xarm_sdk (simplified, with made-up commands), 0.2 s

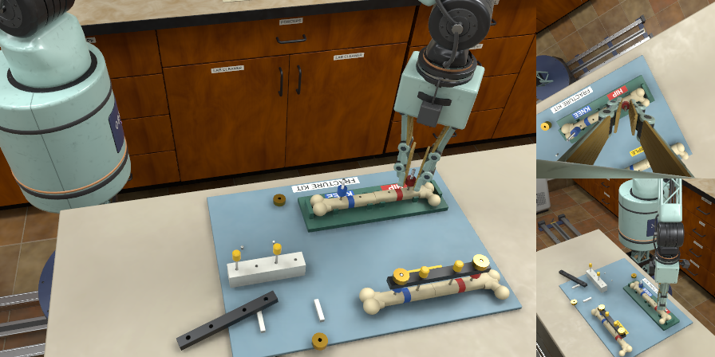R 736 -435 83, 0 0 -100, 81 -58 0, 17. Base. Camera 330 -1070 775, 13 69 -71, 98 -18 1
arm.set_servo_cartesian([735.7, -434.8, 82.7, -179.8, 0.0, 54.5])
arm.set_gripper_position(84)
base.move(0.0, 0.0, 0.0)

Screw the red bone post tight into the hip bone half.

arm.set_servo_cartesian([735.7, -434.6, 82.8, -179.8, 0.0, 48.2])
arm.set_gripper_position(142)
base.move(0.2, 0.0, 0.0)
